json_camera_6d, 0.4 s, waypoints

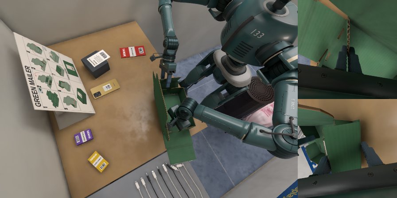R 91 -91 797, -9 88 46, -32 -46 83, 63. L 123 131 737, -15 47 87, -48 -80 35, 5. Base. Camera 766, 7 -41 -91
{"right": {"position": [0.091, -0.091, 0.797], "rotation": [-0.944, 0.075, -0.322, -0.318, -0.462, 0.828], "gripper": 0.063}, "left": {"position": [0.123, 0.131, 0.737], "rotation": [-0.863, 0.366, -0.348, -0.482, -0.803, 0.351], "gripper": 0.005}, "base": [0.000, 0.000, 0.000]}

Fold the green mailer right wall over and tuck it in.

{"right": {"position": [0.084, -0.057, 0.788], "rotation": [-0.928, 0.050, -0.369, -0.281, -0.745, 0.605], "gripper": 0.067}, "left": {"position": [0.122, 0.127, 0.738], "rotation": [-0.872, 0.357, -0.336, -0.466, -0.817, 0.340], "gripper": 0.002}, "base": [0.000, 0.000, 0.000]}
